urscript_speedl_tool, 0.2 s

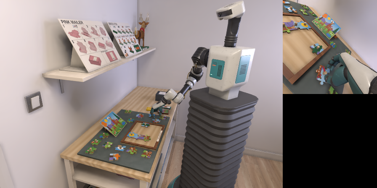R 132 682 1274, 0 100 0, -100 0 9, 22, tips 15 28 125, 24 65 125, 6 65 125, -10 40 66, -21 39 59. Base. Camera 742, 0 36 93, 100 -1 0

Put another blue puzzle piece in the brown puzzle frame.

speedl(in_tool([-0.002, -0.002, 0.001, 0.00, 0.00, 0.00]), a=5)
rq_move(197)
set_thumb([0.000, 0.000, 0.000])
set_index([0.000, 0.000, 0.000])
set_middle([0.000, 0.000, 0.000])
set_ring([0.000, 0.000, 0.000])
set_little([0.000, 0.000, 0.000])
set_base([0.000, 0.000, 0.00])
